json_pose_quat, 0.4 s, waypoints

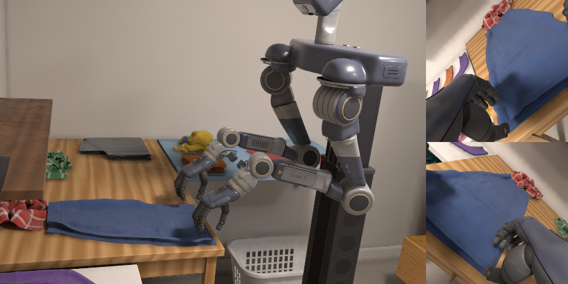R 377 -126 875, 7 1 -100, 99 15 7, 40, tips 15 19 124, 21 74 125, 4 74 125, -13 75 121, -28 77 109. L 371 98 875, 7 -1 -100, -99 12 -7, 40, tips 14 -20 124, 21 -74 125, 4 -74 125, -12 -75 122, -27 -77 109. Base. Camera 761 1333 1493, -28 -92 -27, -96 27 9
{"right": {"position": [0.377, -0.126, 0.875], "rotation": [0.023, 0.650, 0.759, 0.027], "gripper": 0.040, "thumb": [0.015, 0.019, 0.124], "index": [0.021, 0.074, 0.125], "middle": [0.004, 0.074, 0.125], "ring": [-0.013, 0.075, 0.121], "little": [-0.028, 0.077, 0.109]}, "left": {"position": [0.371, 0.098, 0.875], "rotation": [0.024, -0.661, 0.749, -0.027], "gripper": 0.040, "thumb": [0.014, -0.020, 0.124], "index": [0.021, -0.074, 0.125], "middle": [0.004, -0.074, 0.125], "ring": [-0.012, -0.075, 0.122], "little": [-0.027, -0.077, 0.109]}, "base": [0.000, 0.000, 0.000]}

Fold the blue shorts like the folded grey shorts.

{"right": {"position": [0.377, -0.125, 0.838], "rotation": [0.023, 0.648, 0.760, 0.026], "thumb": [0.015, 0.019, 0.125], "index": [0.021, 0.075, 0.125], "little": [-0.027, 0.077, 0.109]}, "left": {"position": [0.372, 0.102, 0.837], "rotation": [0.023, -0.661, 0.750, -0.027], "thumb": [0.015, -0.020, 0.124], "ring": [-0.012, -0.075, 0.121]}}
